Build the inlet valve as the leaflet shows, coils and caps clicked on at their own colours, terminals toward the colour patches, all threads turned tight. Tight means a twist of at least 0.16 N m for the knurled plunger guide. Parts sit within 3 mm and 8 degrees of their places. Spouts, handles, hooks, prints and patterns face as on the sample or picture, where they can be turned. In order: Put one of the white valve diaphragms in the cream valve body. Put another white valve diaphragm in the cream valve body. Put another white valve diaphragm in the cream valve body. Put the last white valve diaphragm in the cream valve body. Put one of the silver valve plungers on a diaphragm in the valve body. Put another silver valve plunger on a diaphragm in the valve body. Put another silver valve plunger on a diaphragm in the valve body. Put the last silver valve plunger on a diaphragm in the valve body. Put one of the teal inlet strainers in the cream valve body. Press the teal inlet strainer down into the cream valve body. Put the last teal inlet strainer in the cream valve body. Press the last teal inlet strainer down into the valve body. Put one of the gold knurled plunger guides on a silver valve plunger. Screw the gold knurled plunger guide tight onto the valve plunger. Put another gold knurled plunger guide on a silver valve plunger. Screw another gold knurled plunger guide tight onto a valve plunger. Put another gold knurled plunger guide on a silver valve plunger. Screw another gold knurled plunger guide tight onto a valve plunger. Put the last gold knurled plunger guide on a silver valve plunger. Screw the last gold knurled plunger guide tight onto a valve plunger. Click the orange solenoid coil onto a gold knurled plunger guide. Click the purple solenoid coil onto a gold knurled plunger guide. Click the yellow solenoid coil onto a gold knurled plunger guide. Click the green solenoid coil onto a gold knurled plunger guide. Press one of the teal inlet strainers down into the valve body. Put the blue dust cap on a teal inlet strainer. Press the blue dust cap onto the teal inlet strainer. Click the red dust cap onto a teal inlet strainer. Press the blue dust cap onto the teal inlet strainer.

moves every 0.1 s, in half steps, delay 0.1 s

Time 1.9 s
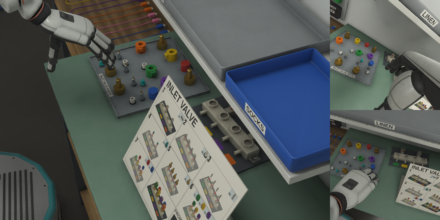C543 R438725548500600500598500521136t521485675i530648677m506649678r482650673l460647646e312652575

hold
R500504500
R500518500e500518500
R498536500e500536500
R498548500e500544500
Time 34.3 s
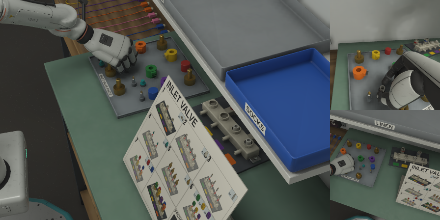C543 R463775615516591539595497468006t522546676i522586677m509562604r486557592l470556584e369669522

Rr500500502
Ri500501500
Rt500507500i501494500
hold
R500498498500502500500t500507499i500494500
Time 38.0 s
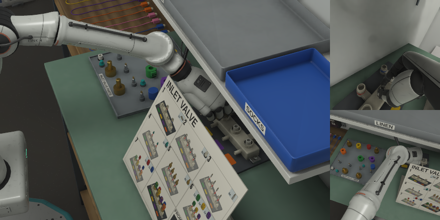C543 R542763537530591529574497433001t521551677i523583678m509565589r486560580l469559572e398677516

hold
hold
R496498500
hold
hold
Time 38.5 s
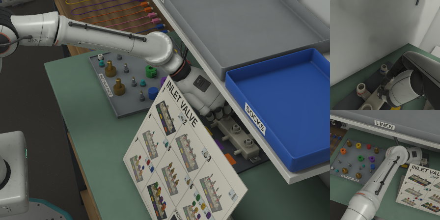C543 R542763537530591529574497433001t521551677i523583678m509565589r486560580l469559572e398677516

hold
R498502498
R498506498
R498508498
R500506500
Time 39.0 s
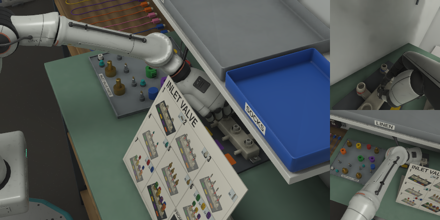C543 R541764537530591529574497433001t521551677i523583678m509565589r486560580l469559572e398677516

R498506500
R498506500
R498506498
hold
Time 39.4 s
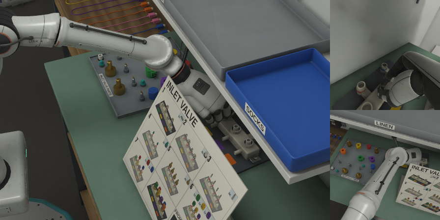C543 R542766537530591529574497433001t521551677i523583678m509565589r486560580l469559572e399677516

hold
Rt500505499i500495499
R500500500500498500500t499500500i500499500
Rt500499500i500501500
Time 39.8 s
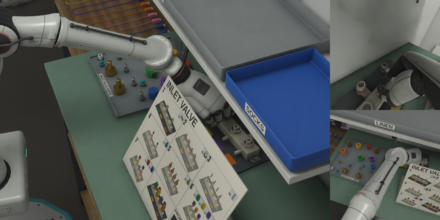C543 R542766537530591529574497433002t522551677i523584679m509565589r486560580l469559572e399677516

R498498498500498500500t500498500i500501500
R498498498500496500500t500497500i500502500
R498496500t500496500i500502499
R492486504500498500500t499490500i499508499m500497504r500499502l501498504
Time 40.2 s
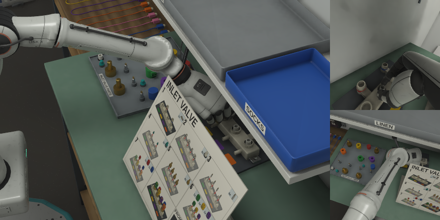C543 R541766537529591530576497435005t522548677i523585679m509565589r486560580l469559572e399677516

R483474513500496500500t500485500i499513500m500499505r500497509
R463468528500494500500t500489500m499499511l501498508
R444468545502492500500t500495500i499505500m499501507r500499504
R427470562502488500500m500500503r500500503l500500504
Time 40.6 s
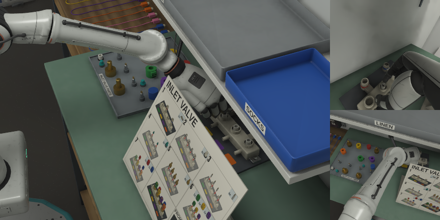C543 R536761542528591531578497437024t521534677i522598678m509562598r486558588l469556579e395675516

R415474572500484500500m500500503r500500503l500500502
R410480578500482500500m500500503r500500503l500500502
R410484580500482502500m500500503r500500503l501500502
R410488582500482504500m500500503r500500503
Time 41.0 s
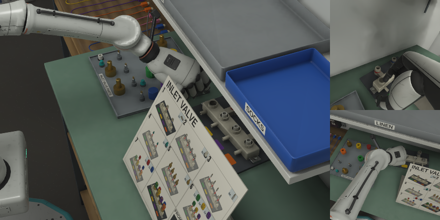C543 R517756558526591534584496446025t521534677i521599678m509562601r486557591l469556583e380670515

R412490582500482504500m500500503l501499501
R410492586500480502500m500500503
R414496584500480502500l500499501
R410500584498480504500
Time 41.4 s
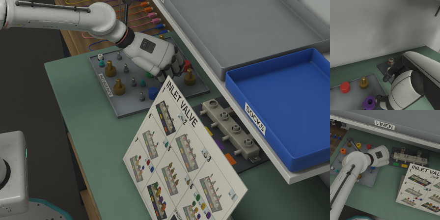C543 R498754577521591536591496458025t521534677i521599678m509562605r486557594l470556584e369668513

R412504582498482504500
R410508582498482504500
R406512579498482504500
R401516575496482504500
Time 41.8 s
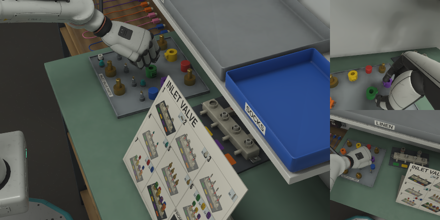C543 R479756595515592536595496470025t521534677i521599678m509562605r486557594l470555585e363667512

R399520571496482504500
R399524569498484504500
R403526563498486502500
R409526556498486502500
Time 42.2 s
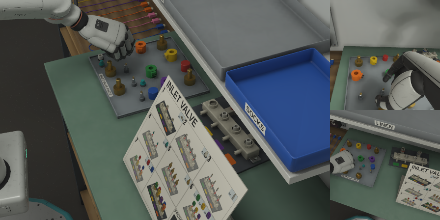C543 R457760610511593534598496481025t521534677i521599678m509562605r486557594l470555585e361667511

R422524548498488504500
R444520535498492504500
R463514522498494502500
R480506509500496502500
